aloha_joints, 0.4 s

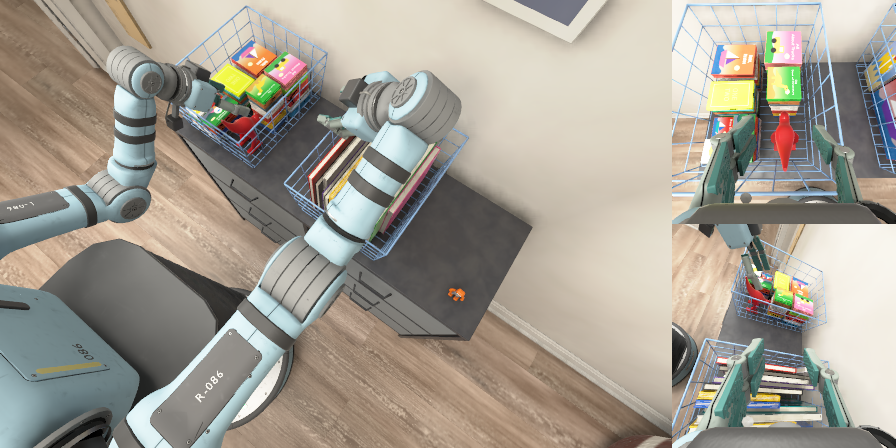R joints 82 2 40 43 -101 -88, 608 -78 314, 25 65 -72, 92 8 39, 50. L joints 43 -3 98 -3 -106 -1, 564 196 178, 57 0 -82, 0 -100 0, 72. Torso joints 284. Camera 301 -286 768, 27 18 -94, 59 -80 2
[0.757, -0.056, 1.708, -0.058, -1.857, -0.013, 0.60, 1.424, 0.032, 0.703, 0.742, -1.756, -1.542, 0.42, 0.284]

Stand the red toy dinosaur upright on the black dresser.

[0.779, -0.051, 1.419, -0.050, -1.794, 0.001, 0.60, 1.423, 0.033, 0.706, 0.743, -1.757, -1.541, 0.42, 0.284]
